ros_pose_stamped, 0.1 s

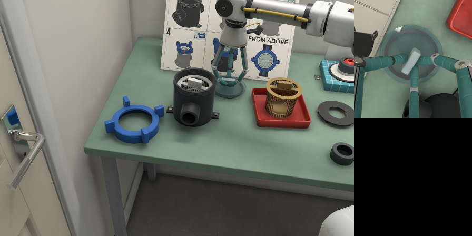R 773 -147 828, 0 0 -100, -87 49 0, 10, tips 0 -16 199, 7 7 197, -6 7 197. Camera -50 334 1518, 70 -26 -67, -34 -94 1
pose: {position: {x: 0.7731, y: -0.1469, z: 0.8283}, orientation: {x: -0.503, y: 0.865, z: 0.000, w: 0.001}}
gripper: {position: 0.0100}
thumb: {thumb_x: 0.0000, thumb_y: -0.0156, thumb_z: 0.1985}
index: {index_x: 0.0067, index_y: 0.0067, index_z: 0.1969}
middle: {middle_x: -0.0064, middle_y: 0.0066, middle_z: 0.1966}

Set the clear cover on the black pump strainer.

pose: {position: {x: 0.7730, y: -0.1470, z: 0.8290}, orientation: {x: -0.503, y: 0.865, z: 0.000, w: 0.001}}
gripper: {position: 0.0142}
thumb: {thumb_x: 0.0000, thumb_y: 0.0099, thumb_z: 0.1885}
index: {index_x: -0.0126, index_y: -0.0091, index_z: 0.1866}
middle: {middle_x: 0.0124, middle_y: -0.0093, middle_z: 0.1868}
